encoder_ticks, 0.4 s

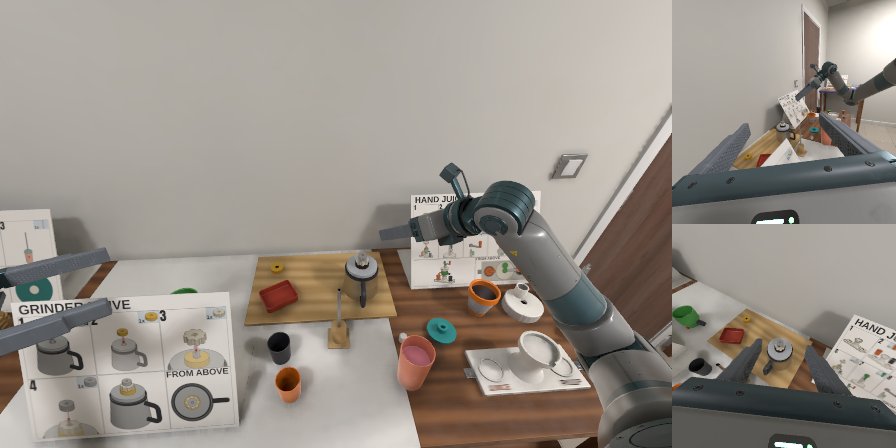R joints 21 49 1 135 -129 89 29, 591 -360 310, 74 18 -64, 17 -98 -7, 80. L joints 26 23 16 117 -77 90 -29, 541 197 401, 24 -97 -9, -97 -25 7, 128. Torso joints 866. Base. Camera 137 -31 726, 75 -28 -59, -35 -94 0
2287,2608,2057,3580,582,3058,2375,80,2341,2307,2235,3382,1172,3072,1720,128,866,0,0,2048

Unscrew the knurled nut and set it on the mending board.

2545,2565,1802,3402,606,3244,2478,73,2340,2307,2236,3383,1173,3072,1721,128,865,0,0,2048
